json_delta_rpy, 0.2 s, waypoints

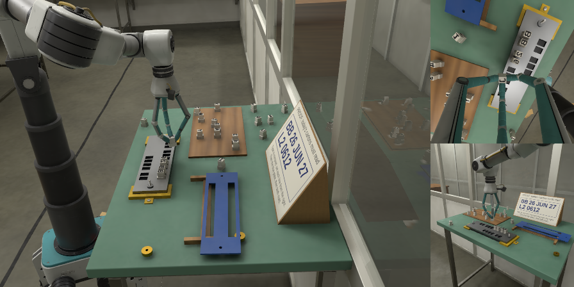R 386 -296 84, 0 -3 -100, -87 50 -1, 11, tips 0 -14 198, 13 8 199, -6 3 196. Base. Camera 188 -1366 680, 26 82 -50, 94 -33 -5

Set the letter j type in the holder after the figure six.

{"arm": {"position": {"x": -23.0, "y": -8.0, "z": -7.1}, "rotation": {"roll": -0.6, "pitch": -0.3, "yaw": -14.8}, "grip": 0.00, "thumb": {"thumb_x": 0.0, "thumb_y": 12.4, "thumb_z": -4.0}, "index": {"index_x": -15.0, "index_y": -15.4, "index_z": -7.5}, "middle": {"middle_x": 9.4, "middle_y": -4.3, "middle_z": -3.8}}, "base": {"forward": -0.1, "left": 0.0, "turn_left": 0.0}}
